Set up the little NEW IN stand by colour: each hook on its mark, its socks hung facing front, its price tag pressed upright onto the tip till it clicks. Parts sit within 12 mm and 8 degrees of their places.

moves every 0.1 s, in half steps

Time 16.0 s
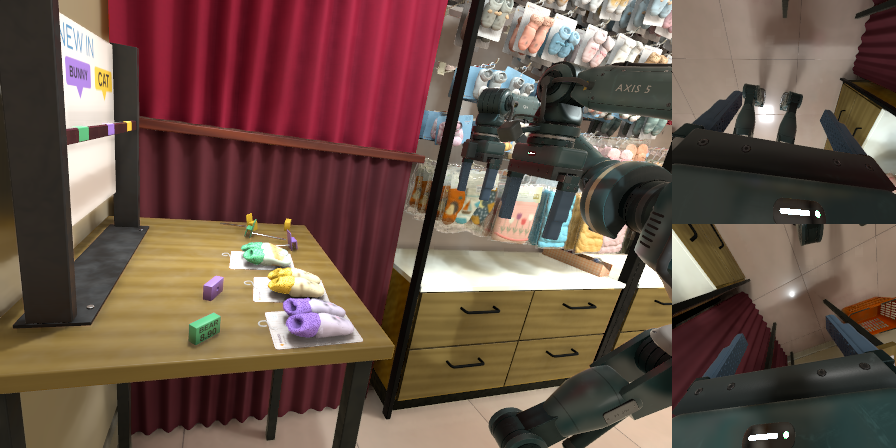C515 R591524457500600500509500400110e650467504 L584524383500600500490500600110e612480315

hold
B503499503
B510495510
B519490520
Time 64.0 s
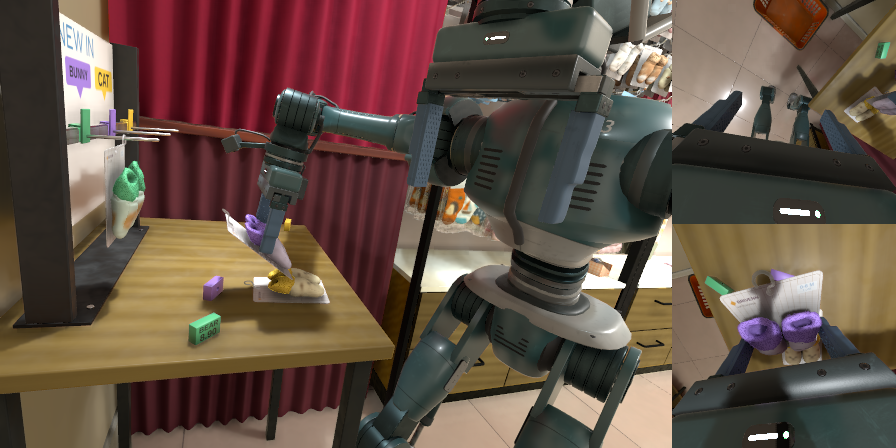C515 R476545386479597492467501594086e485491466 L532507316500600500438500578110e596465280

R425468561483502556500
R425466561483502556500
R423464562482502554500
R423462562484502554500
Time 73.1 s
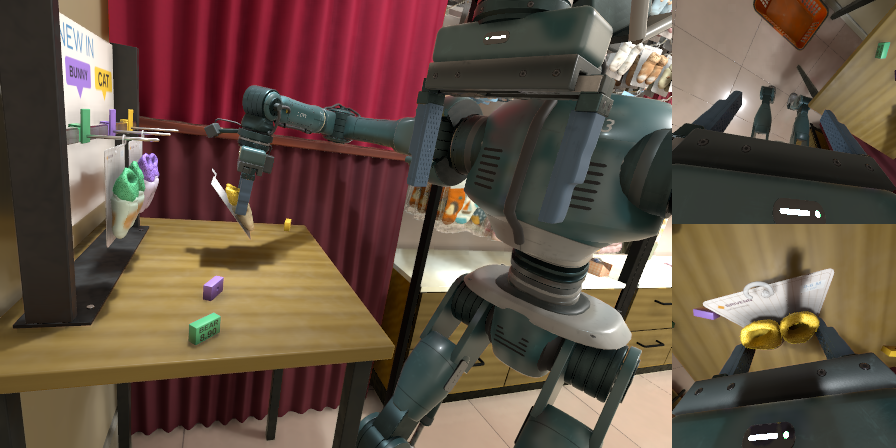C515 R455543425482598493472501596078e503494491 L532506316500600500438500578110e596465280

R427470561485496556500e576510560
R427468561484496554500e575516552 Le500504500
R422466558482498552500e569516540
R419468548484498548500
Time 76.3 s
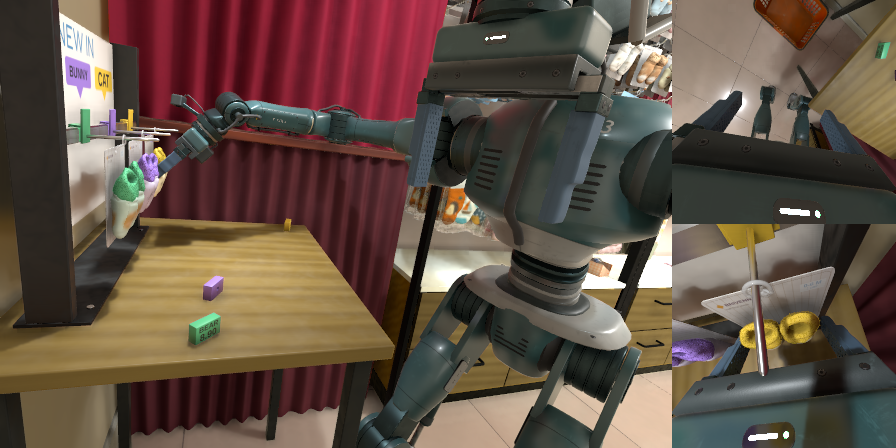C515 R408533433434572476468502595102e504495492 L532506316500600500438500578110e596465280

hold
hold
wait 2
R529500509
R560500517
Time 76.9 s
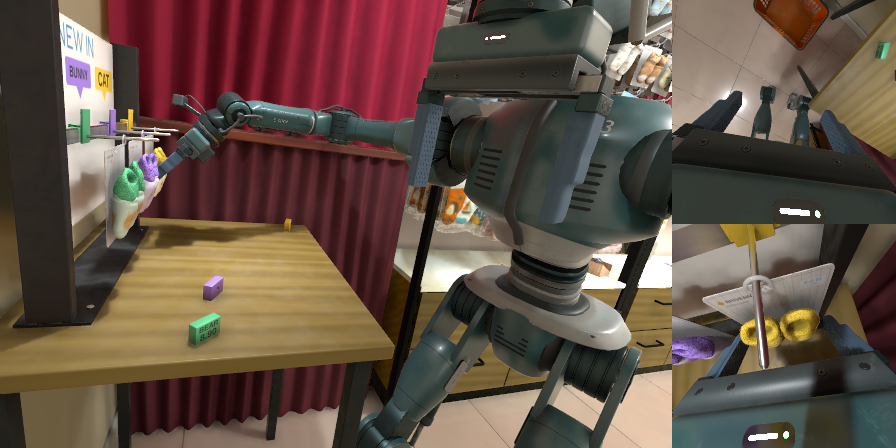C515 R410533434434572476468502595104e506495493 L532507316500600500438500578110e596465280

R582500527
R588502532502500498460e574512546
R586512544503504494500e575516541
R581524557503508490500e577514537
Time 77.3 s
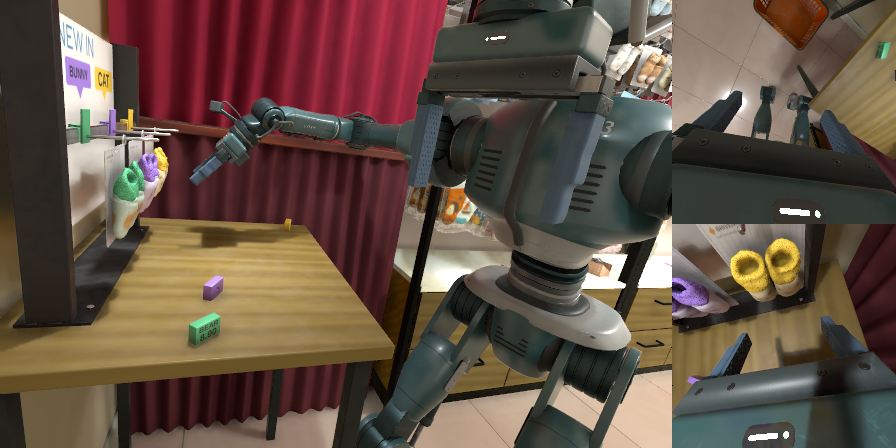C515 R428534442435573478470501595093e521497504 L532506316500600500438500578110e596465280

R576530565502510486500e572508530
R575534570504512483500e574506526
R573534570504512485500e575504521
R571532570504512485500e575500517
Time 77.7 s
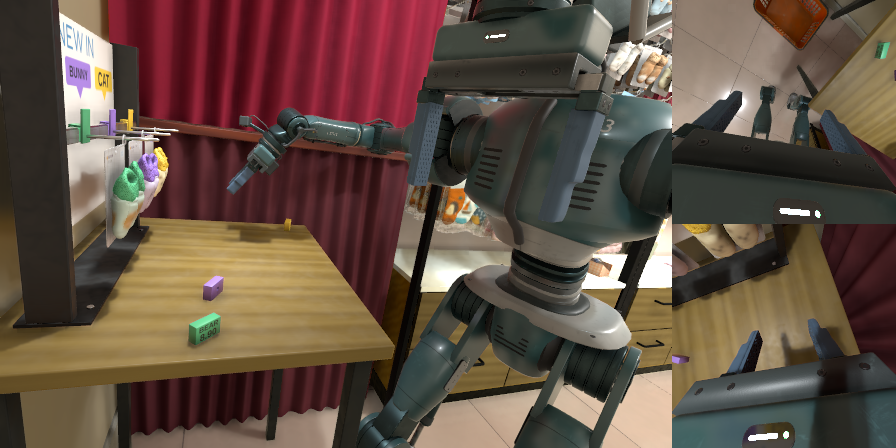C515 R445541457441580486478501598064e538499510 L532506316500600500438500578110e596465280

R573534572504514483500e572500512
R571532570502514484500e571498508
R571534570502512484500e573494505
R573532570502512484500e573492501
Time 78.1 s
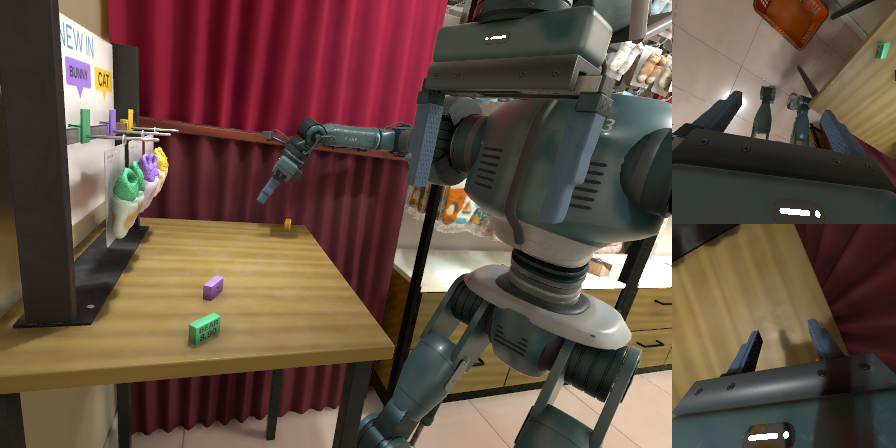C515 R460549473450586493488501599064e554498512 L532507316500600500438500578110e596465280

R573532570502512484500e570490498
R571530568502512484500e564494494
R557526556500510486500
R541518539501508490500
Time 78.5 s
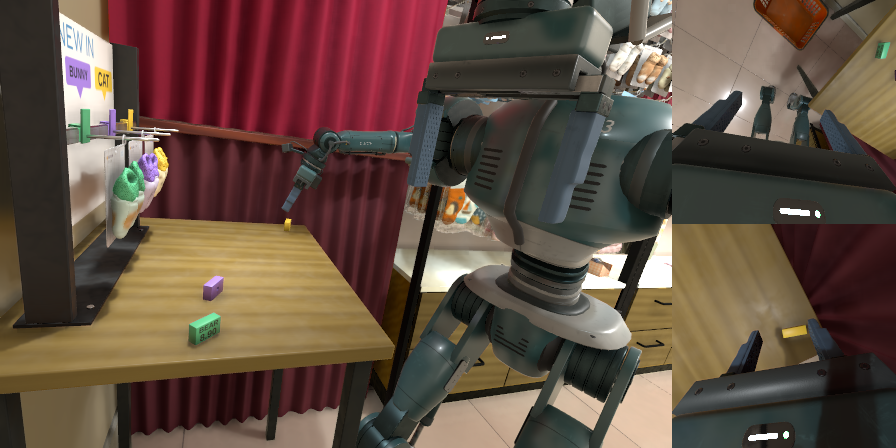C515 R475555487460592498497501600064e568497511 L532506316500600500438500578110e596465280

R525510523
R511506511502502498500
hold
hold
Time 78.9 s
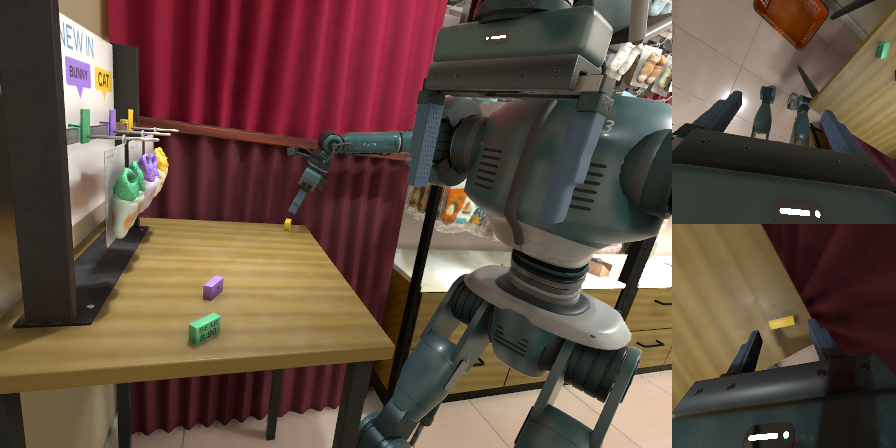C515 R478557491462593500499500600064e571496510 L532506316500600500438500578110e596465280

R500500500
hold
hold
R491530495498500500500
R483558492498498500500
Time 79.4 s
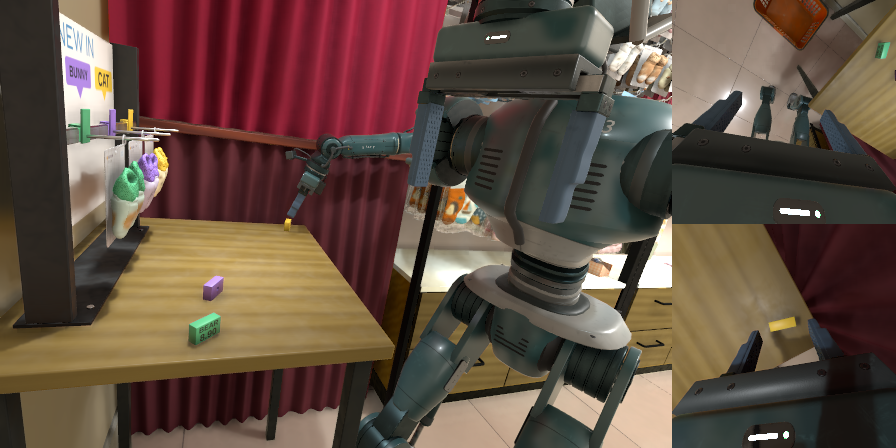C515 R477561490462593499499500600064e570497511 L532506316500600500438500578110e596465280

R483562494e474524503
R490550497500498500460
R496530498500500500460
R498512500500500500460
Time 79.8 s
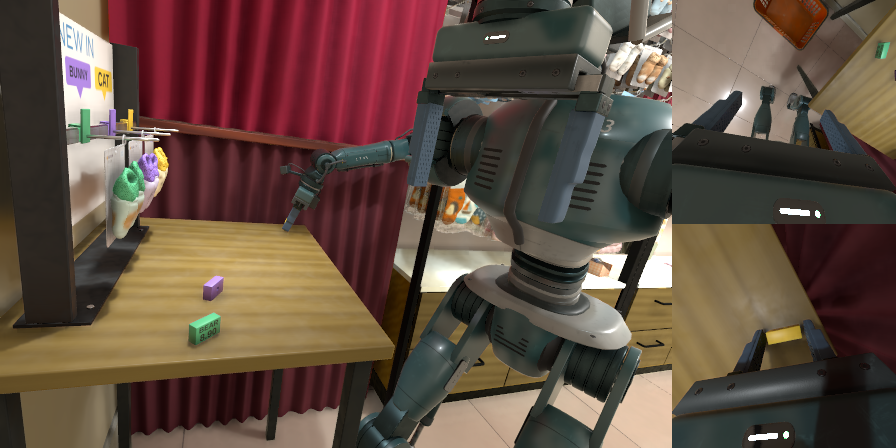C515 R474570489462593498498501600049e565500511 L532506316500600500438500578110e596465280

R500502500500500500460
R500500500500500500460
R500500500500500500490
R500500500500500500490
R500500500500500500490
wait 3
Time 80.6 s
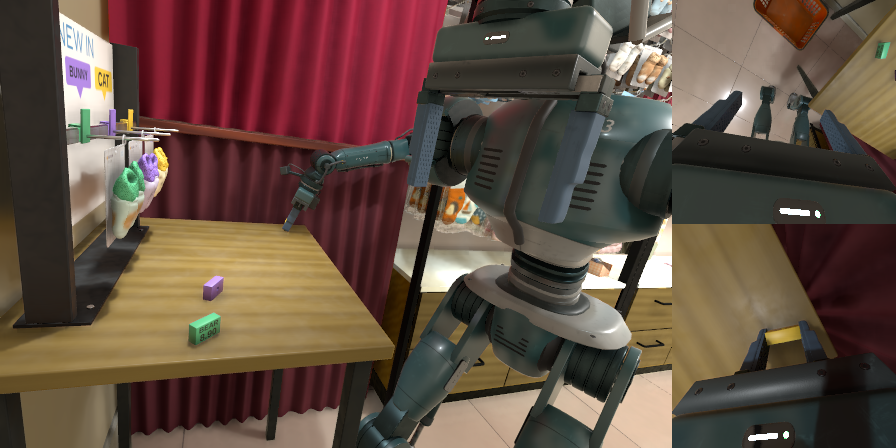C515 R474570489462593498498501600041e565500511 L532506316500600500438500578110e596465280

R502472500
R502444498
R497428490498498500500e506488499
R486424482498496500500e492492501
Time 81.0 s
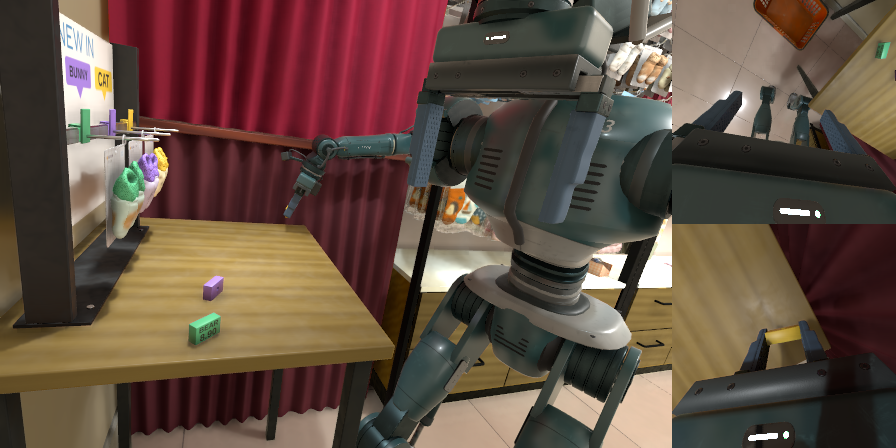C515 R474558488462593498497501600041e567498511 L532506316500600500438500578110e596465280

R467428464500494500500
R451434447500490498500
R442438438500488498500
R440440437500488498500e409496499
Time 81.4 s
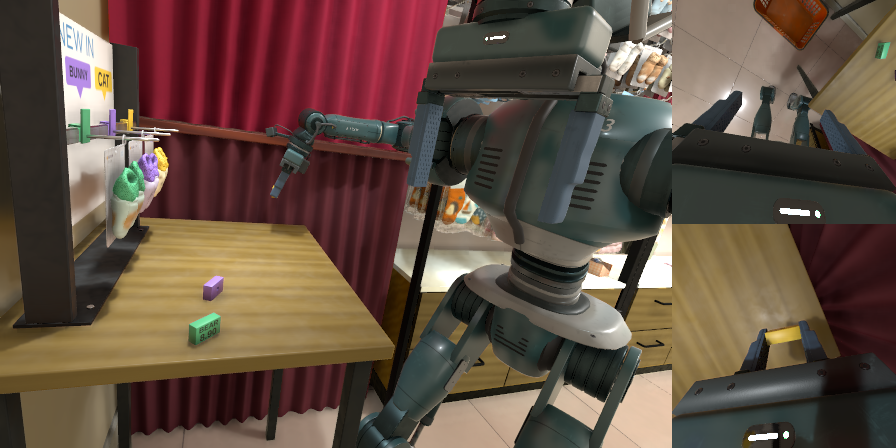C515 R464543476464593495489501599041e554494512 L532507316500600500438500578110e596465279

R438442437500488498500e405502493
R438442435500488498500e406498485 Le500502500
R440440435500488498500e402496475
R442442434502488498500
